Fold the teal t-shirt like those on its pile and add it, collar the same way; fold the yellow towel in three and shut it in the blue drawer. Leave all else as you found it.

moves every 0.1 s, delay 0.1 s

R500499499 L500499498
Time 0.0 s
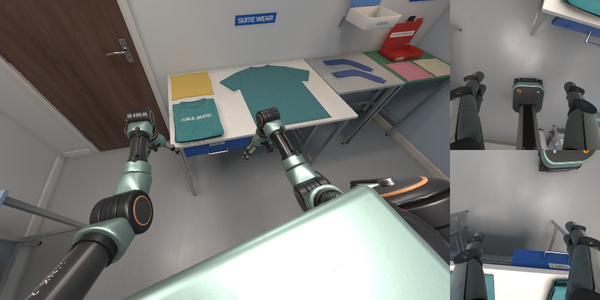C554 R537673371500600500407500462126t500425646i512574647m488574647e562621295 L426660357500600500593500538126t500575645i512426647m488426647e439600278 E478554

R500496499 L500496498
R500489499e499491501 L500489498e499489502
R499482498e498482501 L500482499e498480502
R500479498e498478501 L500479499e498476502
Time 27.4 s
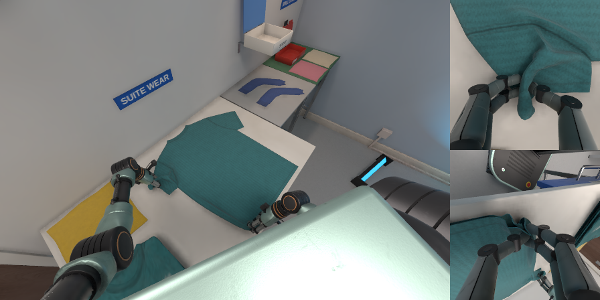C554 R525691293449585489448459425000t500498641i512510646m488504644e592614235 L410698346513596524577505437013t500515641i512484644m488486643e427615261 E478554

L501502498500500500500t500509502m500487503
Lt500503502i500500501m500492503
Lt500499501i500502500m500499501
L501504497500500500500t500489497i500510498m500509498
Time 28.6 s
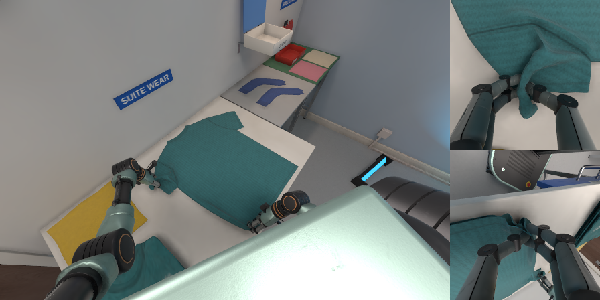C554 R525691294449585489448459425000t500498641i512510646m488504644e592614235 L410698346511596525577507437000t500507640i512489644m488491643e427616260 E478554

Lt500504503i500499501m500498503
L502503498t500504503i500498501m500497503
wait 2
Lt500503502i500499501
Lm500496503
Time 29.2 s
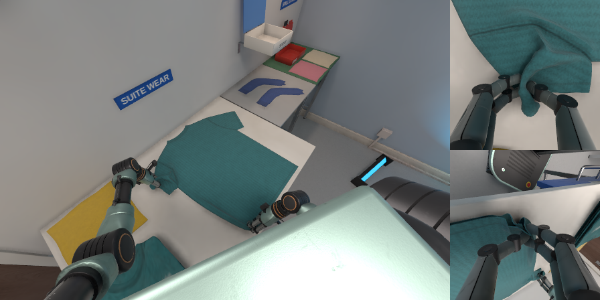C554 R524691294449585489448459425000t500498641i512510646m488504644e591614235 L410697346511596525577507437004t500510644i512487646m488491644e428616260 E478554

Lt500504502
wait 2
L502503498t500505501i500499500m500495502
L501502498t500506502i500498501m500493503
L501502498
Lt500500501i500501500m500497502
Lt500496499i500505498m500501501
L501502497t500491497i500509497m500504499
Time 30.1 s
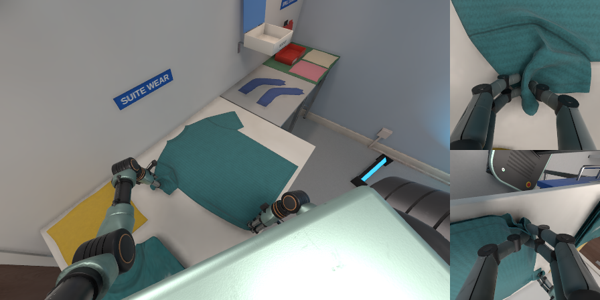C554 R524691294448585489448459426000t500498641i512510646m488504644e591614235 L411697346511596524577507437008t500513644i512486647m488489645e428616260 E478554

hold
L501502498t500489495i500509496m500508497
Lt500484492i500513495m500512496
Lt500478486i500518491m500518492
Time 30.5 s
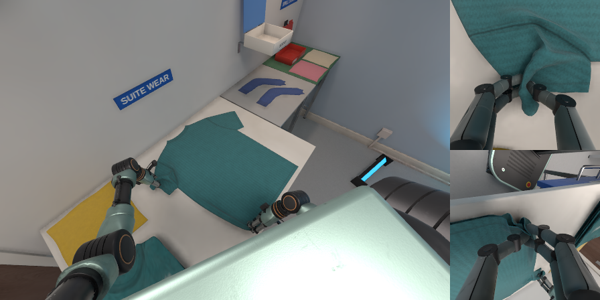C554 R525691293449585489448459426000t500498641i512510646m488504644e592614235 L411697346511596525577507437000t500507643i512491645m488492644e428617260 E478554

Lt500475484i500521490m500520491
L501502498i500521489m500520490
Lt500475484
hold
hold
Li500521489
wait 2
R500498500499500500500 L501498498500500499500
R500497500498500501500 L501495498501500498500
R501497500498499501500 L501490499502500498500t500477486i500519491m500518492
R501496501498499501500 L501486500503500498500t500482490i500515493m500513494
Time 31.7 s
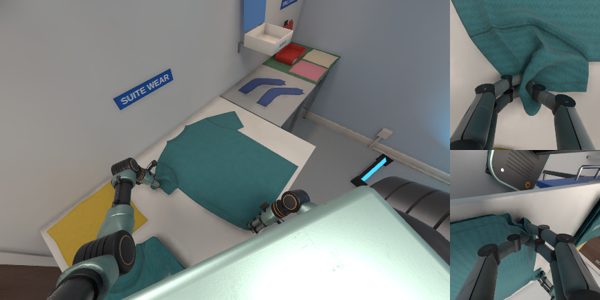C554 R525690294448585487448457426000t500498641i512510646m488504644e592614236 L411697346512596525577506437000t500507643i512491645m488493644e428617259 E478554

R501495501497499502500 L501484501503500497500t500487494i500511496m500509497
R501495502496499502500 L501484501503500497500t500490496i500508497m500507498
R502495502495499502500 L502483503503500496500
R502494503495499502500 L503483503503500496500i500509496
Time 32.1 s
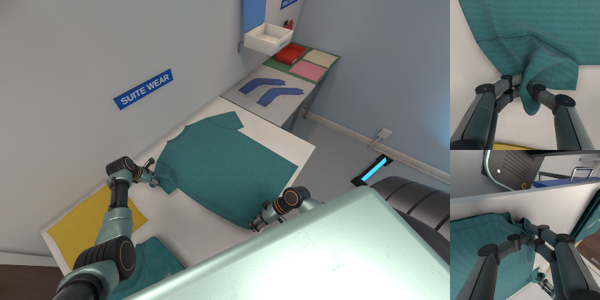C554 R525688294446583483450453427000t500498641i512510646m488504644e594614239 L412690346516594529577506437000t500508643i512491645m488492645e428619256 E478554

R502494503496499502500 L503482503504500496500t500489495m500508497
R502494503496499502500 L504482503504501496500
R503494502496499502500 L505483505503501496500
R503494503496499501500 L505483506503500496500
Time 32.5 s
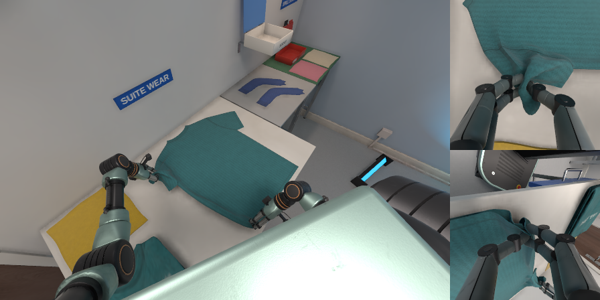C554 R526686296444580476453446430000t500498641i512510646m488504644e596614244 L413683348521592534577505437000t500508644i512491645m488492645e428620254 E478554

R503494504496499501500 L506483507503500496500m500509496
R503494504497499502500 L508485507502500496500
R503494504497499502500 L508485508502501497500
R503495504497499501500 L508486508503501497500
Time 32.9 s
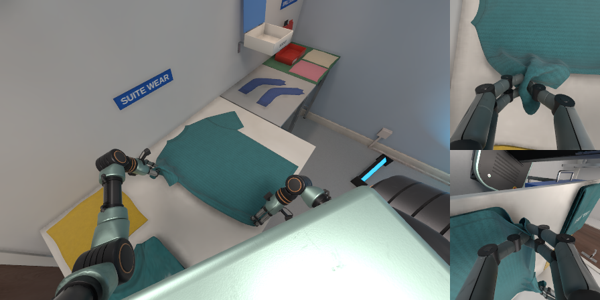C554 R527684297443577471455441433000t500498641i512510646m488504644e598613249 L416676351527589537578503437000t500508644i512491645m488492645e428619255 E478554

R503495504498499501500 L507488507503500497500
R502495503498499502500 L506490506502500498500
R502496502498500501500 L505491506502500498500
R502498502498500500500 L505493505501500498500
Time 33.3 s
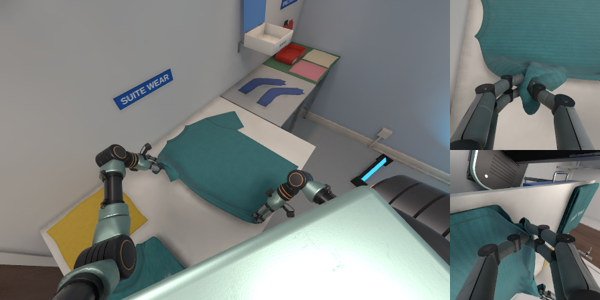C554 R528682299442574467457438434000t500498641i512510646m488504644e599613252 L419671355530587540577502437000t500508644i512491645m488492645e429618257 E478554

hold
R500499499
hold
hold
hold
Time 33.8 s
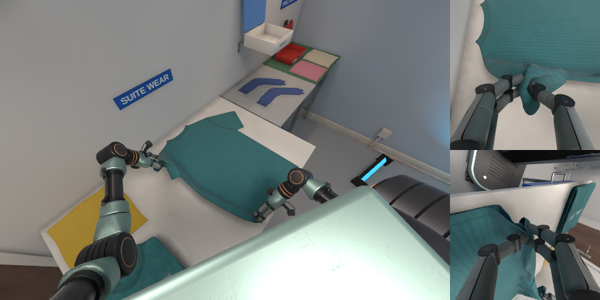C554 R529681300441574466457436436000t500498641i512510646m488504644e599613253 L421670357532586540577501437000t500508644i512491645m488492645e429618258 E478554

hold
hold
hold
L500498499
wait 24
R499499498 B501499500
R498499497 B501498500
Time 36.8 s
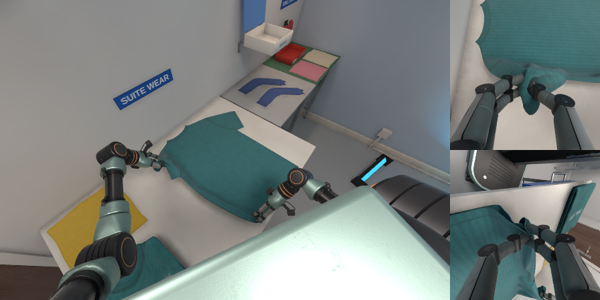C554 R529681300441574466457436436000t500498641i512510646m488504644e599613253 L421670357532586540577501437000t500508644i512491645m488492645e429618258 E478554

R498499496 B502497500
R497499495 B502496500
R496499494 B503494500
R496499493 B504493500
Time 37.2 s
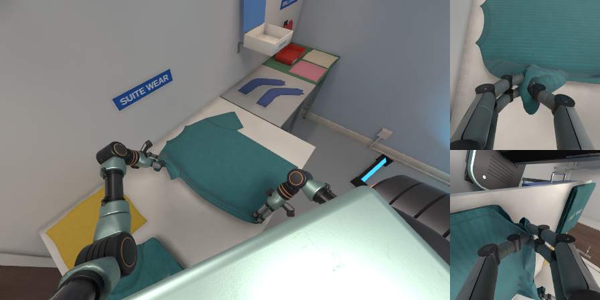C554 R528681299441574466457436436000t500498641i512510646m488504644e599614252 L421670357532586540577501437000t500508644i512491645m488492645e429618258 E478554

R495499492 L500499499 B505492500
R494500492 B505492500
R493500491 B505491500
R493499489 B506490500
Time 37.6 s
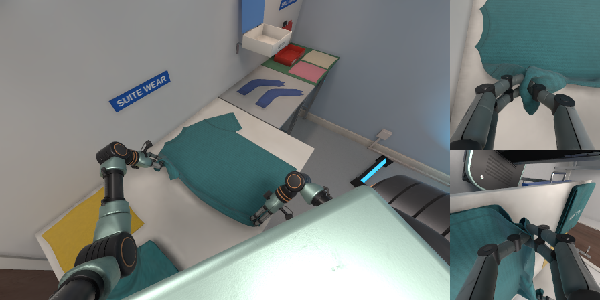C554 R525681296442574466457436436000t500498641i512510646m488504644e597615249 L421670357532586540577501437000t500508644i512491645m488492645e429618258 E478554

R492499488 B506489500
R492499488 B507488500
R492499488 B507488500
R491499488 B507487500
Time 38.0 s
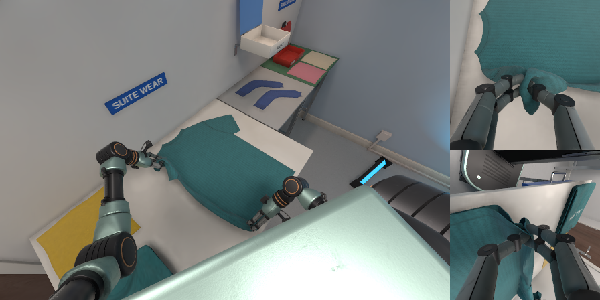C554 R522681291442574466457437436000t500498641i512510646m488504644e594616245 L421670357532586540577501437000t500508644i512491645m488492645e429618259 E478554

R490499487 B508487500
R490499486 B508486500
R490499486 B508486499
R490499486 B508485499
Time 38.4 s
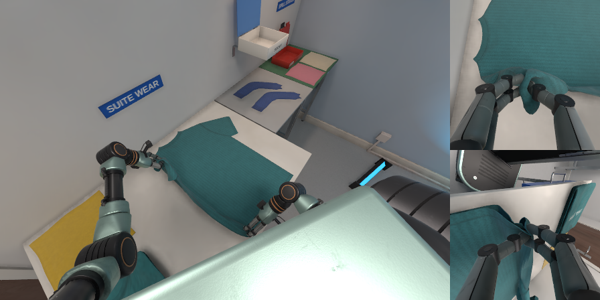C554 R518681286442574466457436436000t500498641i512510646m488504644e590617238 L421670357532586540577501437000t500508644i512491645m488492645e430618259 E478554

R490500485 B509485500
R489500485 Lm500508497 B509485500
R489499486 B509485500
R490499486 B508486500
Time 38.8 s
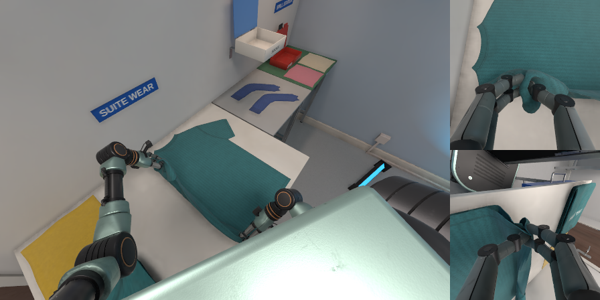C554 R513681280441574466457436436000t500498641i512510646m488504644e583618232 L421670357532586540577501437000t500508644i512491645m488492645e429618259 E478554

R491499486 B508486500
R490499485 B508486500
R490499486 B508486500
R491499487 B508487500
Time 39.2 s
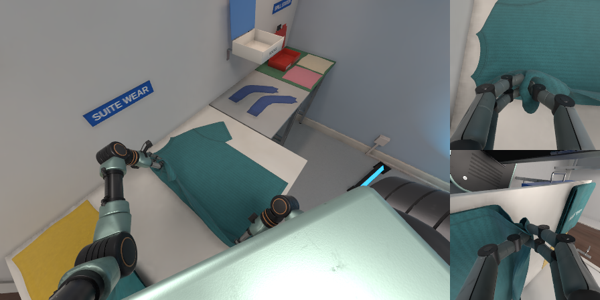C554 R509681275441574466457437436000t500498641i512510646m488504644e577618225 L421670357532586540577501437000t500508644i512491645m488492645e429618258 E478554

R491499488 B508487500
R491500489 B507488500
R492500488 B507488500
R493499488 B506489500
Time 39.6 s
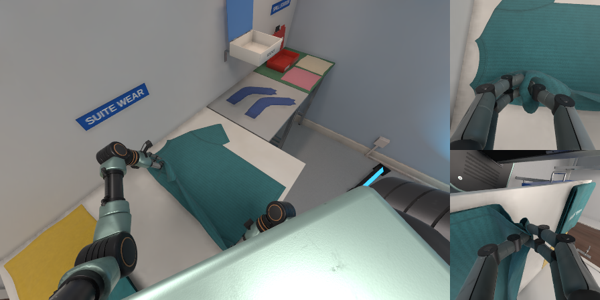C554 R505681270442574466457436436000t500498641i512510646m488504644e570617219 L421670357532586540577501437000t500508644i512491645m488492645e429618258 E478554

R493499490 B505490500
R494499491 B505491500
R494499491 B505492500
R495500493 B504493500
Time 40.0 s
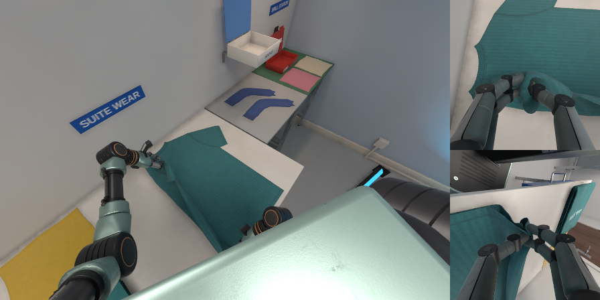C554 R502681266441574466457436436000t500498641i512510646m488504644e564616214 L421670357532586540577501437000t500508644i512491645m488492645e429618258 E478554

R496500494 B504494500
R497499494 B503495500
R497499495 B502496500
R498499496 B502497500
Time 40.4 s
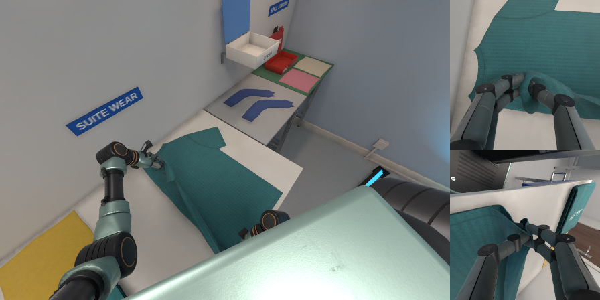C554 R500681263442574466457436436000t500498641i512510646m488504644e560614211 L421670357532586540577501437000t500508644i512491645m488492645e429618258 E478554

R499499497
hold
hold
hold
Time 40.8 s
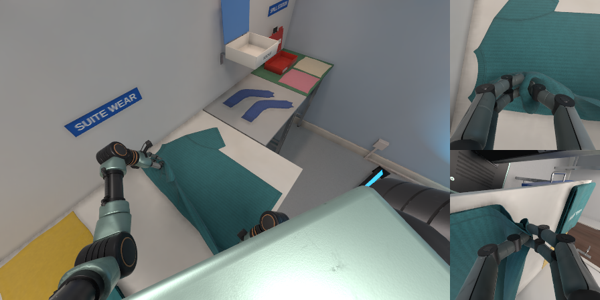C554 R500681262442574466457436436000t500498641i512510646m488504644e559614211 L421670357532586540577501437000t500508644i512491645m488492645e429618258 E478554

hold
hold
hold
hold
R502500501 L502501501
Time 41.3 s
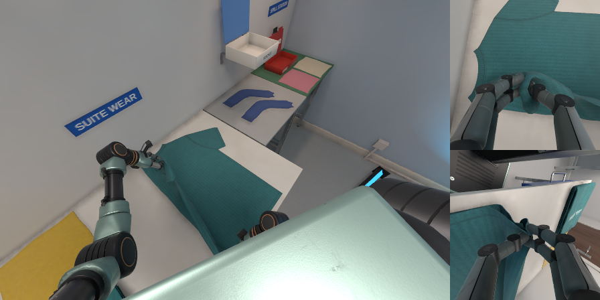C554 R500681263442574466457436436000t500498641i512510646m488504644e559614211 L421670357532586540577501437000t500508644i512491645m488492645e429618258 E478554

R504501503 L504504502501500501500
R506502505500500501500 L505506503502499501500
R507503506499500501500 L506508504503499501500
R508504506499500501500 L506509505503499502500
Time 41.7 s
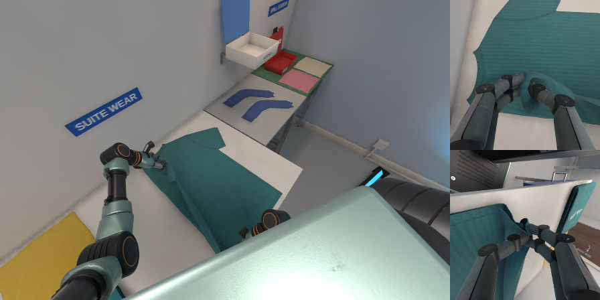C554 R502682264441573466458436436000t500498641i512510646m488504644e562615213 L422672358531585542578503437000t500508644i512491645m488492645e430618259 E478554

R508504506 L507511505503499502500
R508505506500499501500 L507512505504499502500
R508506507499499502500 L507513505504499502500
R508507507 L506514504503499502500
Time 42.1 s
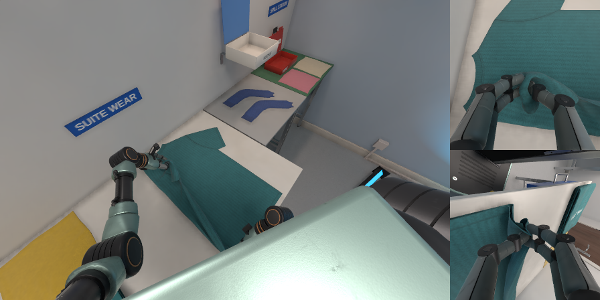C554 R505684267440572465459435436000t500498641i512510646m488504644e568617218 L425677361528584547578508438000t500508644i512491645m488492645e432618259 E478554

R507507506499500501500 L505514504503499502500
R507507505499500501500 L504514504503499502500
R507508505 L504514503503499501500
R506508504499500501500 L504512502503499501500
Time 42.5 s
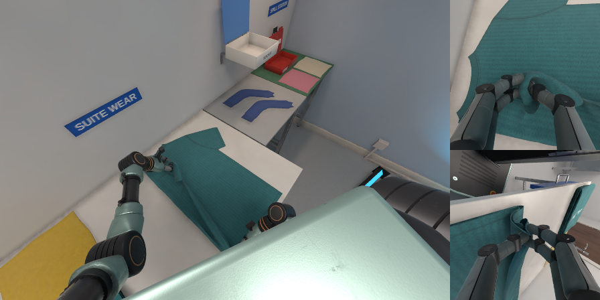C554 R508688271439570463461433437000t500498641i512510646m488504644e575618225 L427685363525582551579513440000t500508644i512491645m488492645e434617259 E478554

R504507503 L503511502502499502500
R504506502 L502510501i500510496
R503504501500500500500 L502507501501500501500
R501502500 L501503500
